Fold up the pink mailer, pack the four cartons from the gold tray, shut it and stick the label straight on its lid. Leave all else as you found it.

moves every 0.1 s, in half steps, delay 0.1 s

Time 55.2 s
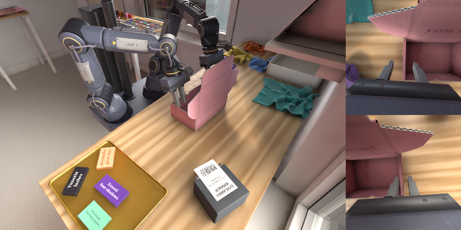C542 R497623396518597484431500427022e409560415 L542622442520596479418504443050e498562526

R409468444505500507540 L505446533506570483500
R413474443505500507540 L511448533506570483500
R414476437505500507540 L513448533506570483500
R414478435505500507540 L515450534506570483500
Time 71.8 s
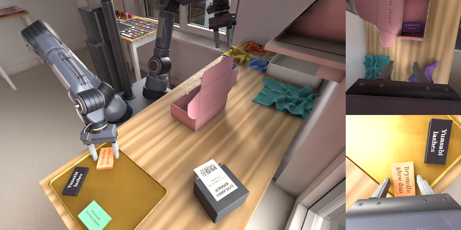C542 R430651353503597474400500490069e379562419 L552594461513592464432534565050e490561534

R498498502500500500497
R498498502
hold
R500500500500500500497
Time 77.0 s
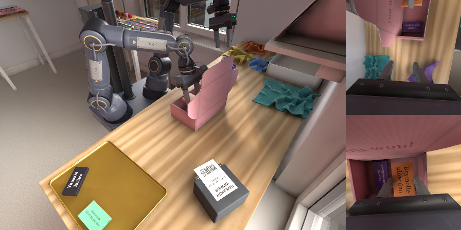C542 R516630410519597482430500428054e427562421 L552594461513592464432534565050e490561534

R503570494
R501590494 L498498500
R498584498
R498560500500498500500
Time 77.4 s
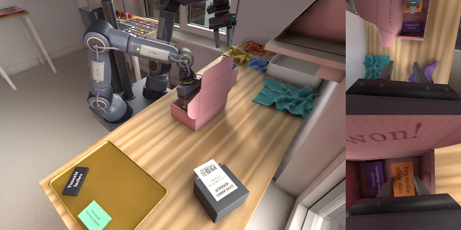C542 R516647409519597482430500428054e431564420 L552594461513592464432534565050e490561534

R498532502500498500513
R498510502
hold
R498498500
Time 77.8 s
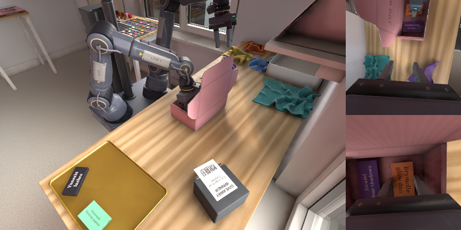C542 R516651410519597482431500428055e433564420 L552594461513592464432534565050e489561534

hold
hold
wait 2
R498480502
R496458502
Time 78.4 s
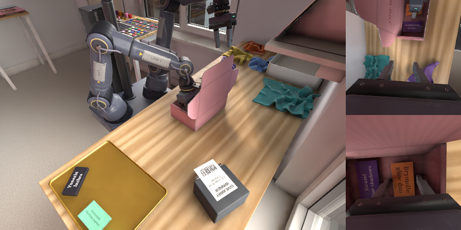C542 R516651409519597482431500428067e432564420 L552594461513592464432534565050e490561534

R496438504
R496432504
R496430504
R488430497
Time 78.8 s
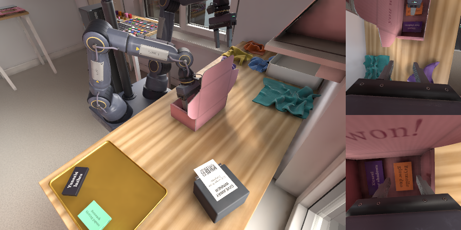C542 R516638410519597482431500428067e428562420 L552594461513592464432534565050e490561534

R459452472
R429470444
R411484426
R409486426500502500500
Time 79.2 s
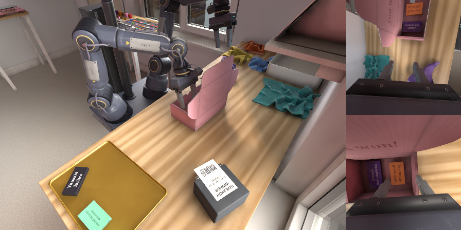C542 R506629403519597482431500428067e415560417 L552594461513592464432534565050e490561534

R407488428500510500500
R407490430500518500497
R407496430500524502500
R407500432500526502500
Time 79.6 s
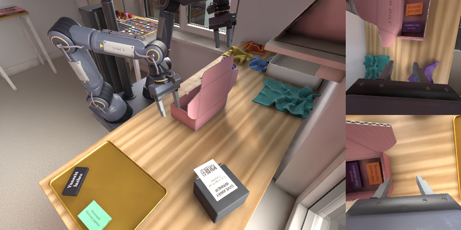C542 R489627389518597481426501432067e402560415 L552594461513592464432534565050e490561534

R406504436500526502500
R404504436500528500497
R404502436498528500500
R402502434498528500500
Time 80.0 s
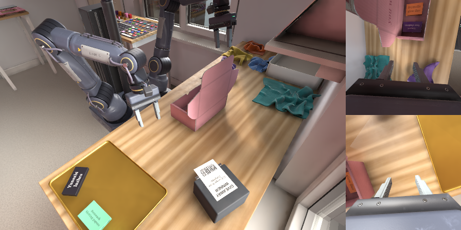C542 R467628373513597478413501450061e386561416 L552594461513592464432534565050e490561534

R406504436500526502500
R406504434500528502500
R404504434500528500500
R406502434500526500500
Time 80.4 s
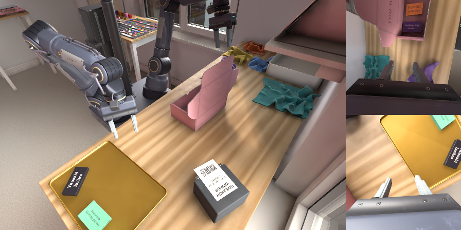C542 R449629361509597476406500466061e380562418 L552594461513592464432534565050e490561534

R404502434500528500500
R406502436498528500500
R404504436498528500500
R404508434500528502500
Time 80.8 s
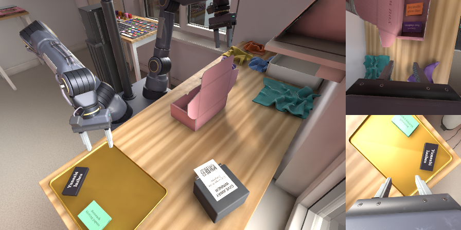C542 R427630345504597474401501488061e376562421 L552594461513592464432534565050e490561534

R417522443500526502500
R431536453500524502500
R459528474498516500500
R485510490
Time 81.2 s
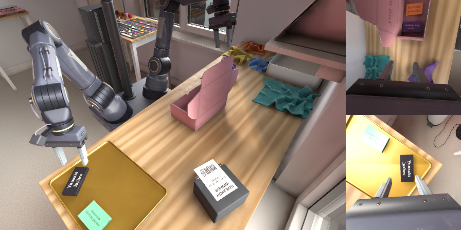C542 R411636334498597475400500506061e381562418 L551594461513592464432534565050e490561534

hold
hold
hold
hold
R502498502
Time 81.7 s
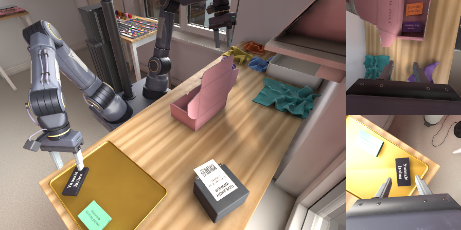C542 R410636333498597474400500507061e381562419 L552594461513592464432534565050e490561534

hold
R502500504
hold
hold
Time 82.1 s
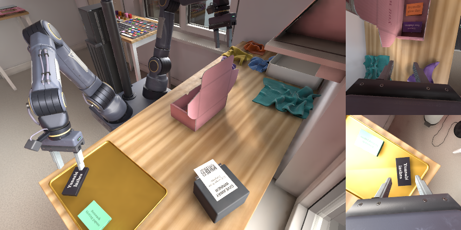C542 R411636334498597474400500507061e381562419 L552594461513592464432534565050e490561534

R498498500
R498512496
R497536492
R495556487
R496562483500502500500
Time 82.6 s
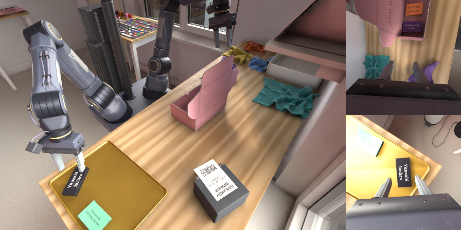C542 R410641332498597474400500507061e384561416 L552594461513592464432534565050e490561534

R497552488
R499534492
R498516498
hold
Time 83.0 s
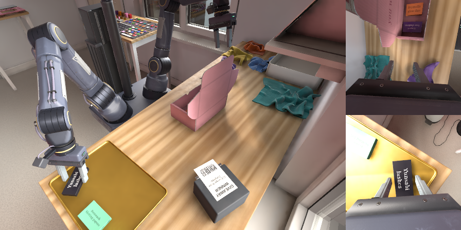C542 R410651330498597474400500508061e389562412 L552594461513592464432534565050e490561534

hold
R498498500500500500497
hold
hold
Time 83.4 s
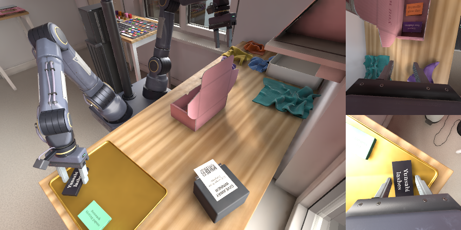C542 R410651329498597474400500508061e389562412 L552594461513592464432534565050e490561534

R500498502500500500497
hold
R500498502500500500497
hold
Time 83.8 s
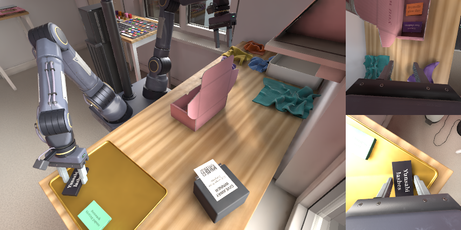C542 R410651329498597474400500508052e389562412 L552594461513592464432534565050e490561534

R498498502500500500497
hold
R500498502500500500497
hold
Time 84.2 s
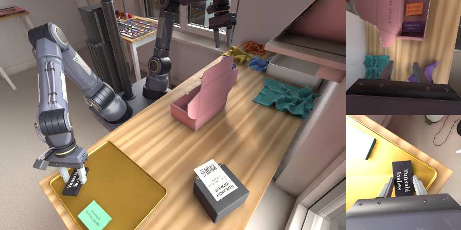C542 R410651330498597474400500508049e389562412 L552594461513592464432534565050e490561534

R500498502500500500497
hold
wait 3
R500486500
R500466500
